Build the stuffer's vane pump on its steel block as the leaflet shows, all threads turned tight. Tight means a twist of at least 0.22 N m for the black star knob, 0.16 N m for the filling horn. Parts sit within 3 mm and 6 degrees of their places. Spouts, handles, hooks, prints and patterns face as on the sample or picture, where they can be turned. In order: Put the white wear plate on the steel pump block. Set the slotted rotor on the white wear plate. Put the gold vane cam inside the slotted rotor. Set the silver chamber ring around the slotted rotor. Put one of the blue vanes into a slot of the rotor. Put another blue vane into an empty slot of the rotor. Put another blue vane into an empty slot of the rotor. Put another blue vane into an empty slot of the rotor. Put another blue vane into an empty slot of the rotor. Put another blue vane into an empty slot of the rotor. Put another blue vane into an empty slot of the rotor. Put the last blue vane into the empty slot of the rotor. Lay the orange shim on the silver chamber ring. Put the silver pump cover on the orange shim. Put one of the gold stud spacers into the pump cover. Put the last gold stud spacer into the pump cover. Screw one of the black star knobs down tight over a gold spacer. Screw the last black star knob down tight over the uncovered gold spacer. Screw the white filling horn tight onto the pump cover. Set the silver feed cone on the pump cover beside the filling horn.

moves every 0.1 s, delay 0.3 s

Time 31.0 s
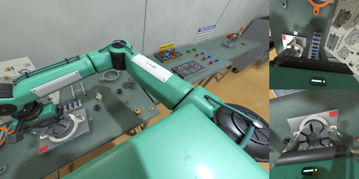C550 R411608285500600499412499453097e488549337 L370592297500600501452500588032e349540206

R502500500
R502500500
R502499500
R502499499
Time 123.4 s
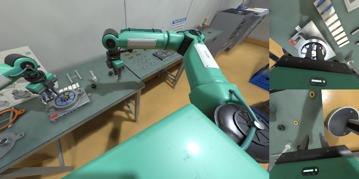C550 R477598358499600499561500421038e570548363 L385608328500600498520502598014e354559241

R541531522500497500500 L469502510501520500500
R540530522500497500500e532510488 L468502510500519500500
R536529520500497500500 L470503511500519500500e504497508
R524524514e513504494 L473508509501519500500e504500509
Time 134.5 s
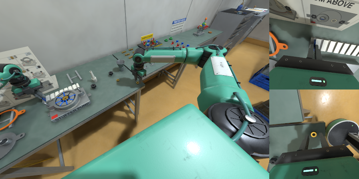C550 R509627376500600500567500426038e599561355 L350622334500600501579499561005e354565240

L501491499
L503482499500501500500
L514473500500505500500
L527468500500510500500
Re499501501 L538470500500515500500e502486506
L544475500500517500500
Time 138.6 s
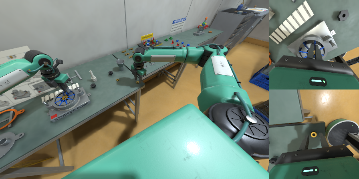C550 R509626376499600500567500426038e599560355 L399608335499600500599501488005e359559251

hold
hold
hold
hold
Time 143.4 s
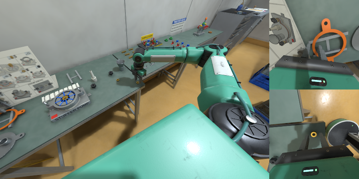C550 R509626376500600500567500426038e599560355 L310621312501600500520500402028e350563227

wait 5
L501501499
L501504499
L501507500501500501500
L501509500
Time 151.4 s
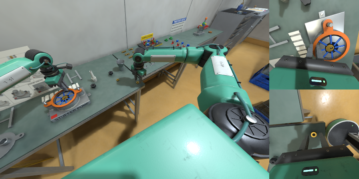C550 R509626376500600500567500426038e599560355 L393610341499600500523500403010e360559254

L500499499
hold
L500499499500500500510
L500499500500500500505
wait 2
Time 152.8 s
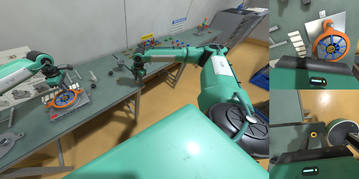C550 R509626376500600500567500426038e599560355 L393611342500600500523500403015e360560254

hold
hold
L500490499501498500500
L500479498501496500500
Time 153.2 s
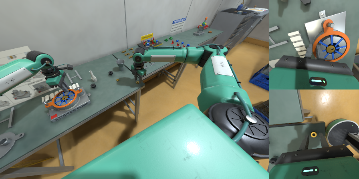C550 R509626376500600500567500426038e599560355 L393611342499600500523500403015e360560254

L497464494500491500500
L492458488500486500540
L483466477500479500540
L476483466500475500540e484490468
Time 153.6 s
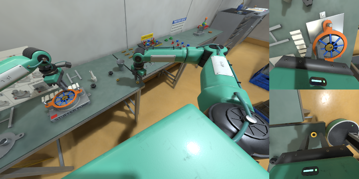C550 R509626376500600500567500426038e599560354 L393606341499600501527501404015e360558254

L470498459500473500540
L468504456500472500540
L468507455500472499522
L469507456500472499500
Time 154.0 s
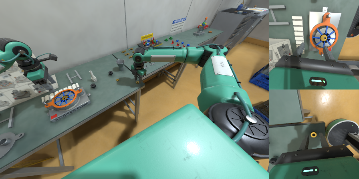C550 R509626376499600500567500426038e599560354 L385595331499600501555501416077e356552245

L469508456500472500500
L469508456499472500500
L469508456499472500500
L469507456500472500500
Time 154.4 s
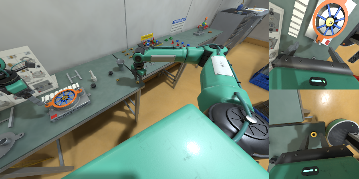C550 R509626376499600500567500426038e599560355 L373598313500600501584501445110e349553225

L469507456500473500500
L469508456500473500500e501501456
L469508457499472500500e502500457
L469507457500472500500e505500459
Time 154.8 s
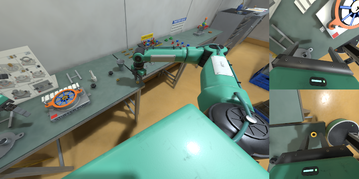C550 R509626376500600500567500426038e599560355 L360601295500600501598500482110e347556205

L469508457500473500500e507501460
L471510459500473500500
L477521467500473500500
L483530475499475500500
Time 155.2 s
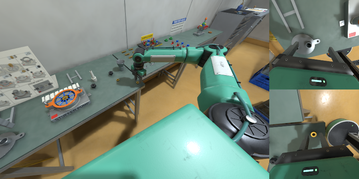C550 R509626376500600500567500426038e599560355 L347605277500600501597500523110e348556186

L491530486499482501500
L497523495500489501500
L501512499500495500500
hold
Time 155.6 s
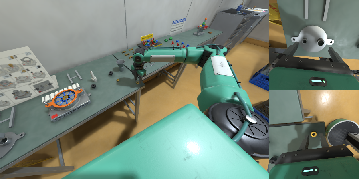C550 R509626376500600500567500426038e599560355 L338615265501600500583499556110e352557173

hold
hold
hold
hold
L502498501
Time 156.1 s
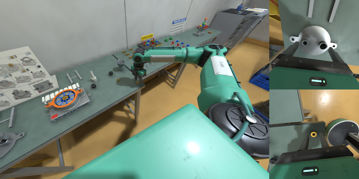C550 R509626376500600500567500426038e599560355 L337620264500600500579500562110e352558172

hold
L502499500
hold
hold
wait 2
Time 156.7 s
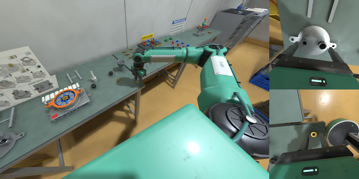C550 R509626376500600500567500426038e599560355 L338620265500600500579500562110e352558172

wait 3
L501503500
L501507500
L501510499
L501512499
L501511499
L501509500
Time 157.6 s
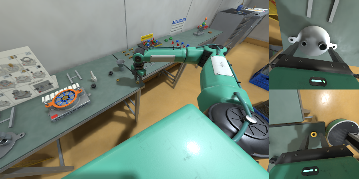C550 R509626376500600500567500426038e599560355 L338622265500600500579500562110e352559173

L501504500
hold
hold
L501499500500500500460
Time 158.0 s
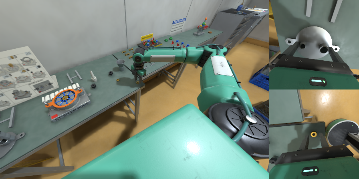C550 R509626376500600500567500426038e599560355 L338627265500600500579500562110e352559173

L501499500500500500460
L501499499500500500460
L501499499500500501490
L501499499500500501490
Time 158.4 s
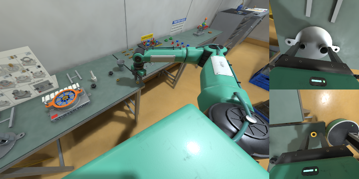C550 R509626376500600500567500426038e599560355 L338627265500600500579500562101e352559173

L501499499500500500490
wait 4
L501491500500503500500
L501481500500507500500
L501464500501512501500
L502450500501515501500
L503449502500517500500
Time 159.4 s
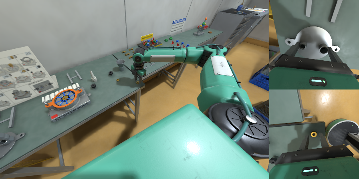C550 R509626376500600500567500426038e599560355 L338627264501600500580500561101e352559173

L505456504500518500500
L507467507500519500500
L509474509501519500500
L512481511501519500500
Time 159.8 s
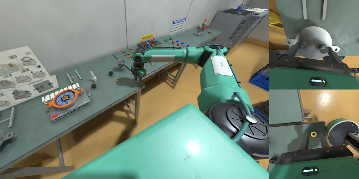C550 R509626376500600500567500426038e599560355 L338611265500600500590500543101e352558172

Re499501501 L514485512500518501500e496495514
L516489514500519501500
L516491515500519500500
L516493515500518500500
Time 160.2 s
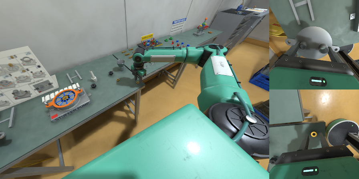C550 R509626376500600500567500426038e599560355 L341601268501600501599499517101e351557175

L516493515500518500500
L517493515501519500500
L517493514501519500500
L516493514500518501500
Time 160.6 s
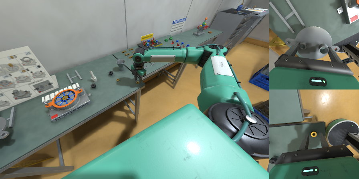C550 R509626376500600500567500426038e599560355 L347599274500600500599500490101e350555181

L516494514500518501500
L516494515500518500500
L517493515500519500500
L516492514500519500500e498497518
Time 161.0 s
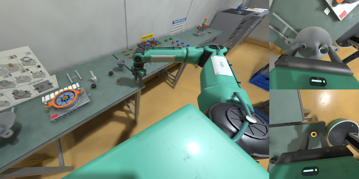C550 R509626376500600500567500426038e599560355 L353598280500600500593500463101e348555188

L516493514501519500500e499497518
L516493515501518500500e499498519
L516494515500518500500e499499520
L516493515500519500500e500497522
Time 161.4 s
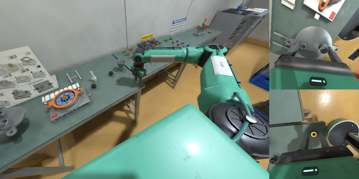C550 R509627376500600500567500426038e599560355 L359597287500600500579500439101e347555195

L516493514500519500500e500498520
L516493514501518501500e501499522
L516492514501518501500e501497520
L516493514500519500500e501498520
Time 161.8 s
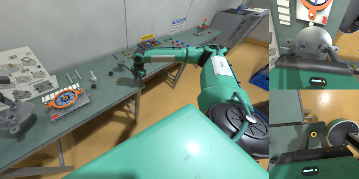C550 R509627376500600500567500426038e599560355 L365597293500600501560500420101e347555202

L516493515500519500500e502499523
L516494515500518500500e502499521
L516494514500518500500e503497522
L516493514500519500500
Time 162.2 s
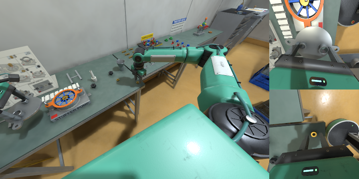C550 R509626376500600500567500426038e599560355 L372595300500600501536501407101e347554210

L516493514501519500500
L516493514501518500500
L516493514501518500500
L516493514500519500500
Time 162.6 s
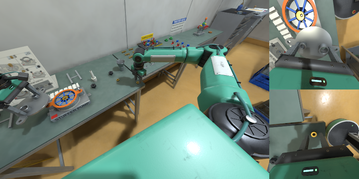C550 R509626376500600500567500426038e599560355 L378594306500600500509500400101e348553218

L516494514500519500500
L516494514500518500500
L515493514501518501500
L516493514501519501500
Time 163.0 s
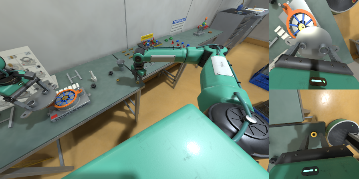C550 R509626376500600500567500426038e599560355 L384593312500600501482501402101e350553226

L516493514500519500500
L515494513500518500500
L514496513500518500500
L512502510501519500500e506500514
